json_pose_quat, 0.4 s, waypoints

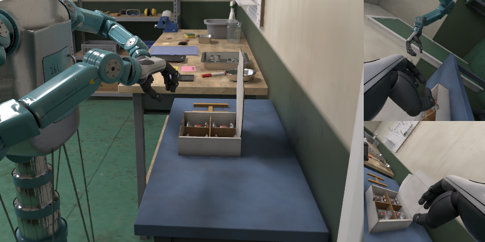R 452 -138 1110, 31 46 -83, 57 61 55, 22, tips 15 28 125, 21 66 126, 4 66 125. L 368 144 1032, 37 -44 -82, -15 84 -52, 5, tips 18 -32 107, 18 -62 108, 6 -43 74. Base. Camera 582 -1140 1400, -8 94 -34, 100 8 -1
{"right": {"position": [0.452, -0.138, 1.110], "rotation": [0.066, 0.339, 0.894, 0.285], "gripper": 0.022, "thumb": [0.015, 0.028, 0.125], "index": [0.021, 0.066, 0.126], "middle": [0.004, 0.066, 0.125]}, "left": {"position": [0.368, 0.144, 1.032], "rotation": [0.160, -0.124, 0.946, -0.253], "gripper": 0.005, "thumb": [0.018, -0.032, 0.107], "index": [0.018, -0.062, 0.108], "middle": [0.006, -0.043, 0.074]}, "base": [0.000, 0.000, 0.000]}

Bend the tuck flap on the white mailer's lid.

{"right": {"position": [0.521, -0.096, 1.157], "rotation": [-0.130, 0.402, 0.864, 0.273], "gripper": 0.031, "thumb": [0.015, 0.024, 0.125], "index": [0.021, 0.070, 0.126], "middle": [0.004, 0.070, 0.125]}, "left": {"position": [0.369, 0.144, 1.032], "rotation": [0.160, -0.125, 0.946, -0.254], "thumb": [0.018, -0.033, 0.107]}}
